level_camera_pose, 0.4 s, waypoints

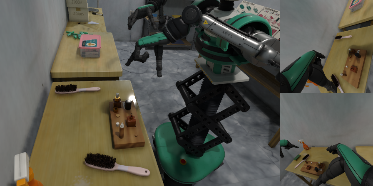R 41 255 941, 10 62 -78, -98 -7 -17, 96, tips 15 -12 123, 21 106 124, 4 106 125, -13 107 122, -28 104 102. L 41 299 587, -14 97 -18, 92 6 -39, 72, tips 15 12 123, 15 -106 124, 6 -44 74, -10 -40 66, -21 -39 60. Camera 614, 6 56 82, 100 -10 0
R510564485510562422402493483096t500500500i500500500m500500500r500500500l500500500 L510575397486597482592506461072t500500500i500500500m500500500r500500500l500500500

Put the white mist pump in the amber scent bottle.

L511584388476593472575500434072l500500501
